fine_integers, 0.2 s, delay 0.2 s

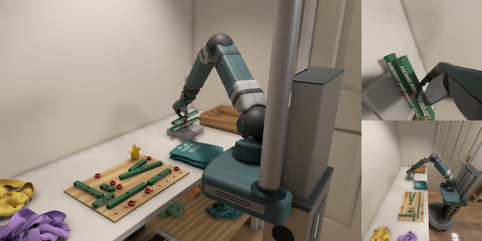R 630 -388 856, 0 -50 -87, 100 1 -1, 6, tips 15 32 125, 15 62 126, 7 45 62. Base. Camera -283 837 1371, 57 -75 -33, -80 -61 0
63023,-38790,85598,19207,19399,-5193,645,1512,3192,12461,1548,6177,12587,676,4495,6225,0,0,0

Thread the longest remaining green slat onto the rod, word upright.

63030,-38792,84687,19195,19402,-5178,0,1608,4091,12161,1647,5277,12286,674,4497,6217,3,-1,-4
